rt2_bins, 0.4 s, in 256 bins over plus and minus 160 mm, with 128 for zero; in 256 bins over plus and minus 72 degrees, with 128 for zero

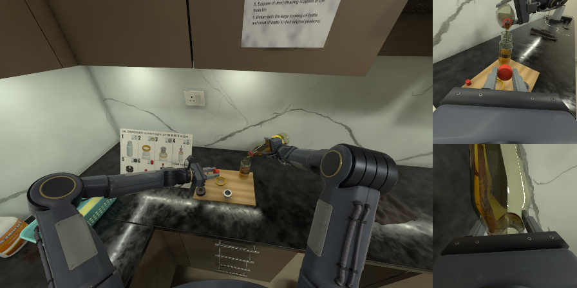R 710 -325 182, 91 8 -41, 38 25 89, 74. L 553 -16 138, 37 -87 -31, -92 -39 0, 31. Base. Camera 61 -4 678, 80 -3 -59, -4 -100 0

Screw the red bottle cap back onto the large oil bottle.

0 129 128 111 143 136 129 90 128 128 128 128 128 128 196 128 128 128
